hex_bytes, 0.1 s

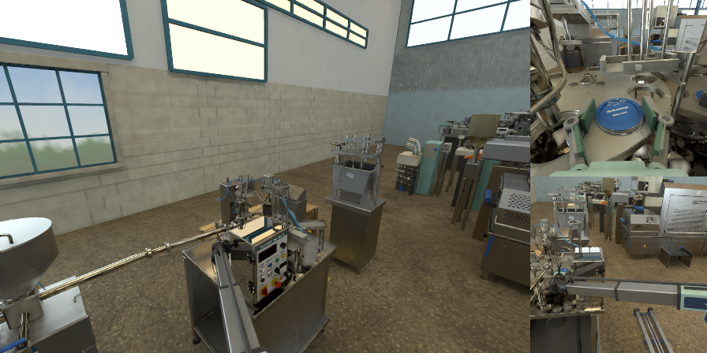R -74 738 1202, 78 3 63, 63 0 -78, 73. Base. Camera 1752, 0 28 96, 100 0 0

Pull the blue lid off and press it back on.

7F880E7E0800800800554800800800
